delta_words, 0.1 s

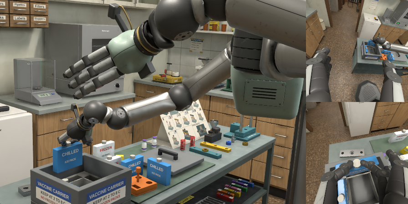R -292 446 1349, -49 65 58, 74 -3 67, 15, tips 0 -18 144, 23 78 145, 0 15 146, -23 78 145. L -98 111 784, -59 52 62, 65 -14 74, 126, tips 0 76 145, 23 -74 147, 0 -74 147, -23 -74 147. Base. Camera 678, 1 20 98, 100 -5 0

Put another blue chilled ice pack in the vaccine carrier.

R right 1 down 35 tipaway 0 close 15t500518493i500501500m500472486r500501500 L right 0 tipaway 0 B500500500
